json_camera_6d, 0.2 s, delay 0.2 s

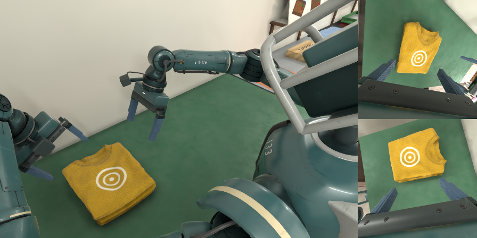R -112 22 721, -31 89 34, -65 -46 61, 109. L -281 93 598, 30 52 80, 61 -75 25, 110. Base. Camera 638, -1 -79 -62
{"right": {"position": [-0.112, 0.022, 0.721], "rotation": [-0.698, 0.034, -0.715, -0.646, -0.461, 0.608], "gripper": 0.109}, "left": {"position": [-0.281, 0.093, 0.598], "rotation": [-0.728, -0.414, 0.546, 0.614, -0.748, 0.251], "gripper": 0.110}, "base": [0.000, 0.000, 0.000]}

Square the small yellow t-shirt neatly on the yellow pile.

{"right": {"position": [-0.115, 0.006, 0.701], "rotation": [-0.699, 0.035, -0.714, -0.645, -0.460, 0.609], "gripper": 0.109}, "left": {"position": [-0.266, 0.070, 0.594], "rotation": [-0.740, -0.405, 0.538, 0.607, -0.746, 0.274], "gripper": 0.110}, "base": [0.000, 0.000, 0.000]}
